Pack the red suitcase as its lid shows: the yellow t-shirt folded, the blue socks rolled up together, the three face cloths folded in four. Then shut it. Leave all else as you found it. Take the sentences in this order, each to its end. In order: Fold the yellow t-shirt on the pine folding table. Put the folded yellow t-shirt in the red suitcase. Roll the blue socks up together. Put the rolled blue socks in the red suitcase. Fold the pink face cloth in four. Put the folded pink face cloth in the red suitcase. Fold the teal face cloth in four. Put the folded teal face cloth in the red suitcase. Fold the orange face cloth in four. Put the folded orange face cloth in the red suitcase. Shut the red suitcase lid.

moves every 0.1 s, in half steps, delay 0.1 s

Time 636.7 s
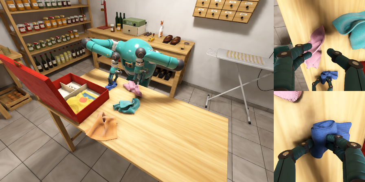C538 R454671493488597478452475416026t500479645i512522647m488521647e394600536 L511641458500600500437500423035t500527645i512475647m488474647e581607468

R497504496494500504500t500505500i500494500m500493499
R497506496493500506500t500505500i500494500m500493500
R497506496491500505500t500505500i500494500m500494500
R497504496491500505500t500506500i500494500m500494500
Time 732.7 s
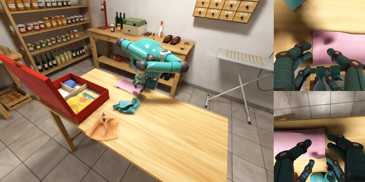C538 R522663480484599497586512450036t500473645i512526646m488526646e472592525 L512662463495599515413488548036t500527646i512474646m488474646e589609465

R501510498 L503510495
R501516498503500499500 L502516492499500502500
R499518497 L502518492
R498520499503500499500 L503520495497500501500
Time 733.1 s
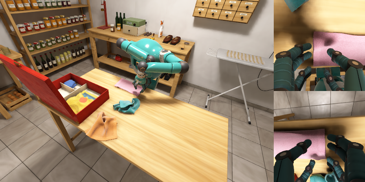C538 R522665480484599497586512450036t500473645i512526646m488526646e472593525 L512664462494599515413488548036t500527646i512474646m488474646e589610465

R500520500 L502520496
R500520500 L501520498
R501518498 L500520500
R501516498 L500518500
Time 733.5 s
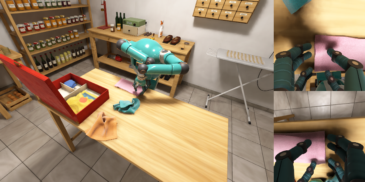C538 R522669480485599498586512450036t500473645i512526646m488526646e472596524 L513668461494599514413488548036t500527646i512474646m488474646e590612464

R500512500 L500512500
L500506500
hold
hold
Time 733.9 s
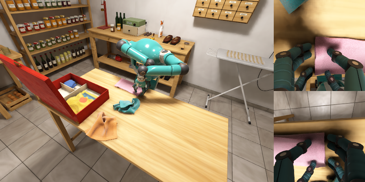C538 R522672480485599498586512450036t500473645i512526646m488526646e472597523 L513671461494599513413488548036t500527646i512474646m488474646e590613464

R500500500
R500502500 L500502500
R500504500
R500504500 L499504502t500501500
R500504500
R498504499
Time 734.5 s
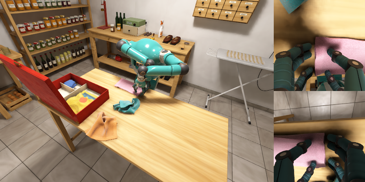C538 R522672480485599498586512450036t500473645i512526646m488526646e472597523 L513671461494599513413488548036t500527646i512474646m488474646e590613464

R498506499
Ri500500501 Li500500501
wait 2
R497504501501500498500 L500504500501500498500
R497504501498500495500 L500504500498500495500
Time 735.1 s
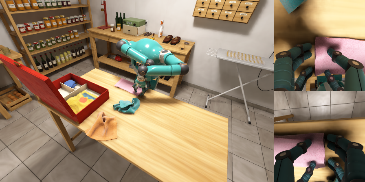C538 R522673480485599498586512450036t500473645i512526646m488526646e471598523 L513671461494599513413489548036t500527645i512474647m488474646e590613464

R497504501496500494500 L497504501496502494500
R497504501494500493500 L499502502497502492500
R500504500496500494500 L500504500497500492500
hold
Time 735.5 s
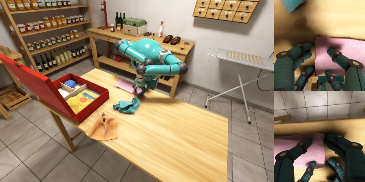C538 R521673480491599495586506450036t500473645i512526647m488526646e467597523 L513671461500599510413495549036t500527645i512474647m488474646e587612464

hold
hold
R498504499502500501500t500504500i500495500m500495500 L500502500501500503500t500495500i500506499m500505500
R497502501503500504500 L497502501503500504500
R495502502502500505500t500504500i500494500m500495500 L496504503503500504500i500506500
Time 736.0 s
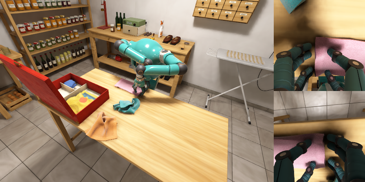C538 R521673480491599496587506450035t500473645i512525647m488525646e467597523 L512671461499599510413494549034t500527645i512475647m488475646e587612464

R494502504502500505500t500504500i500494500m500495500 L495502502504500506500t500495500i500505500m500505500
R494504504504500506500t500504500i500494500m500495500 L495502502504500506500t500495500i500504500
R495504502504500506500t500504500i500494500m500495500 L496504503504498506500t500496500i500505500m500505500
R495504502504502506500t500504500i500494500m500495500 L496502503504498506500t500495500i500505500m500505500
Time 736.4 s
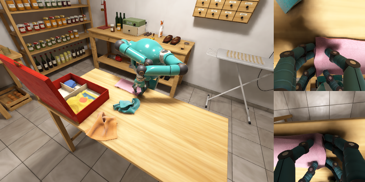C538 R520673480487599498586510450023t500479645i512518647m488519647e468597523 L511671462495599513413489549022t500521645i512482646m488481646e588613464

R494502504504502506500t500504500i500495500m500495500 L494502504504500506500t500495500m500505500
R494502504504500506500t500504500i500495500m500495500 L494502504504500506500t500495500i500505500m500505500
R494502504504500506500t500504500i500495500m500495500 L495502502504500506500t500495500i500505500m500505500
R496502503503500508500t500504501i500495500m500495500 L495502502504500506500t500495500i500505500m500506500
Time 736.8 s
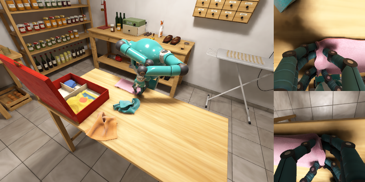C538 R519673481482598501585516450011t500484645i512511647m488513647e471598523 L510671463490598516413484547012t500515645i512487647m488486647e590614464

R495502502503500508500t500504501i500495500m500495500 L495502502504500506500t500495500i500505500m500506499
R496502503t500504500i500494500m500494500 L496502503t500494500i500505500m500507499
R496502503502502501500t500506500i500494500m500494500 Lt500499500i500506500m500508499
R497504501i500493499m500493499 Li500506499m500503499
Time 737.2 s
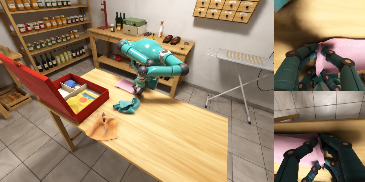C538 R518673482478598502584520450004t500487646i512508647m488509647e472598523 L509671463487598518414480547006t500513646i512491647m488488648e591614464

R498504499502500501500t500501499i500493499m500492499 Li500507499
Rt500508497i500492497m500493497 Lt500497498i500505499m500504498
Rt500519491i500485492m500485493 Lt500487495i500509496m500512496
Rt500529484i500478487m500479488 Lt500477489i500516492m500519492
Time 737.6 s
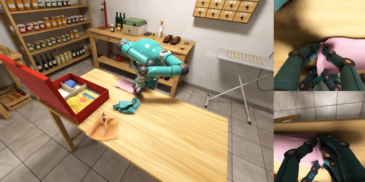C538 R518673482478597503584521450001t500487647i512505648m488506648e473598523 L509671463487598518414480547006t500514646i512494648m488489648e591614464

Rt500530482i500477487m500478487 Lt500471483i500521487m500523488
Rt500529483 Lt500472484
Li500521488m500519490
hold
R500500500498500499500 L497498501
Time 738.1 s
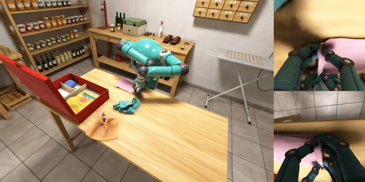C538 R518673482477597503584521450000t500490645i512503647m488503646e473598523 L509671463487598518414480547000t500511645i512495647m488495646e591615464

R496494503497500496500 L495494502498498499500
R494488504 L492488503
R491482505498500495500 L489482504497500496500
R493478506496498494500m500480489 L489478506496500494500
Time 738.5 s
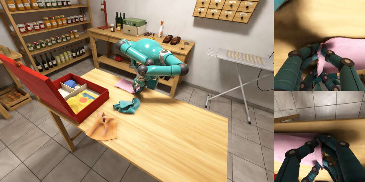C538 R517671483480598502585518450000t500491645i512503647m488503646e469596524 L508669464488598516414481547000t500510645i512495647m488495646e589613464

R490476507494498493500 L489478506497500492500
R490478507495500491500 L489478506495502491500
R491480505495500491500 L491478505495502491500
R491480505497500492500 L491478505494500493500
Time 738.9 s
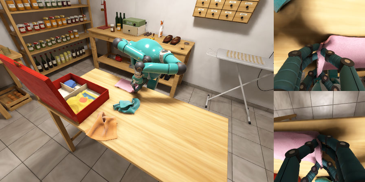C538 R515666484486599498586511450000t500491645i512504647m488503646e463593525 L506664465494599513413488548000t500510645i512495647m488495646e583611463

R491478505497500492500t500527484 L492480503496500494500
R493482506496498494500 L492482503496502494500
R494486504496498494500 L494488504496502494500
R495492502 L496492503498500495500
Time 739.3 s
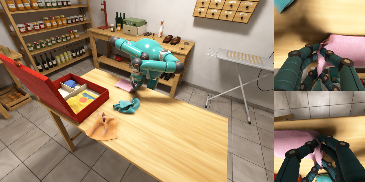C538 R514662485490599495587506451000t500491645i512504647m488503646e458591527 L504660466498599511413493549000t500509645i512495647m488496645e580609463

hold
hold
hold
R494494504499500497500e490490507 L494494504498500499500
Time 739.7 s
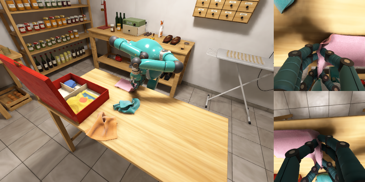C538 R513661485491599495587505451000t500491645i512504647m488503646e456590527 L504660466500599510413495548000t500509645i512495647m488496645e578608463

R485488508498500495500 L485490508497500496500
R476484513496500494500 L476486513496502494500
R471484515495500491500 L471484515495502491500
R470484517495500491500 L470484517493502490500
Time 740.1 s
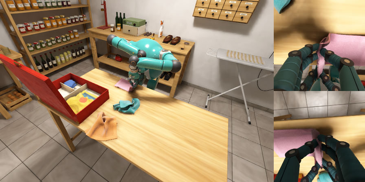C538 R510659487495600493587501451000t500491645i512504647m488503646e452588530 L501658468503600508413499549000t500509645i512495647m488496645e574607463

R469486519495500491500 L470486517493502490500
R469490519493498490500 L469490519494502489500
R467492518494498489500 L467492518494502489500
R467494518494500489500e445496532 L467494520494500489500
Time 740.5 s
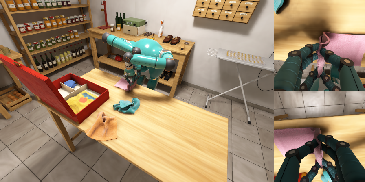C538 R503656490502599488587492451000t500491645i512504647m488503646e440587535 L494655472511599503414508550000t500509645i512495647m488496645e563605464

R467496520494500489500e446496535 L467494520492500488500e444482516
R467498520494498489500 L468498521492502488500e446472521
R467502518494498489500 L469502519492502488500e450474523
R470508517492498488500 L470508517493502490500t500475485e448484522
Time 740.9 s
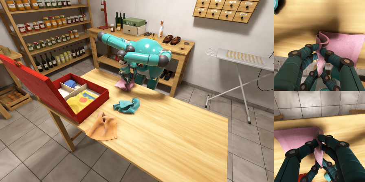C538 R495656495512598483586481453000t500491645i512504647m488503646e426587544 L487654476521598498416520550000t500509645i512495647m488496645e548600469

R470512517492500488500 L470512517493502490500
R470514517494500489500 L472514518494502489500e446490526
R472516518494498489500 L472516518492500488500e447490528
R473518516492498488500 L472518518492500488500e449494529
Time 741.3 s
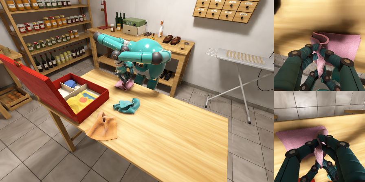C538 R490658498520596479584472454000t500491645i512504647m488503646e418590549 L481656480528596494418528550000t500509645i512495647m488496645e540598473

R473520516492498488500 L473520516492502488500e450494532
R473522516494500489500 L474520514494502489500e453490535
R474522514494500489500 L475522515493502490500
R480518510495498491500 L481518513493502492500
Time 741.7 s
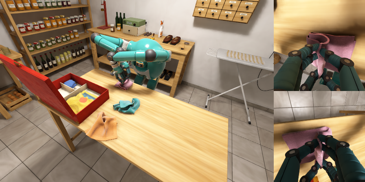C538 R485662502529592474582463457000t500491645i512504647m488503646e409595557 L476661483537592489421537549000t500509645i512494647m488496645e529597480

R487514509496498494500 L487514509496500494500
R494508504 L494508504
hold
hold
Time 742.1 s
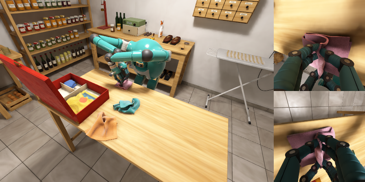C538 R482665503532591472581458458000t500491645i512504647m488503646e404599562 L473663484540591486422541548000t500509645i512494647m488496645e523599484

hold
R497502501499500497500 L497502501499500497500
R494504504497500496500 L494504504497502496500
R491506505497500496500 L491506505497502496500
R490508507498500495500 L490506507498500495500e480498519
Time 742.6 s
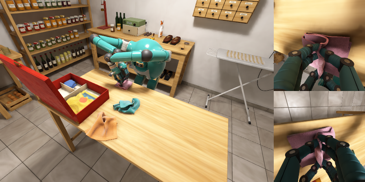C538 R482665503534590472580457459000t500491645i512504647m488503646e403599564 L473664485541590485423543548000t500509645i512494647m488496645e522599484

R490508507498500495500 L490508507496500494500e476496524
R489508506496498494500 L489508506496502494500e478498523
R489510506 L489510506498502495500e480504519
R489510506497500496500 L489510506497500496500
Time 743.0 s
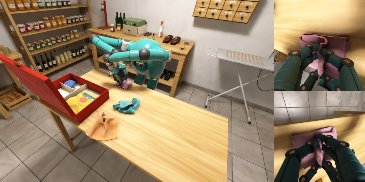C538 R479667505538588470579453460000t500491645i512504647m488503646e400602568 L470665486545588483426547547000t500509644i512494647m488496645e516599490

R491508505497500496500 L491508505497500496500
R494506504498500495500 L494506504497500496500
R496504503499500497500 L496504503
hold
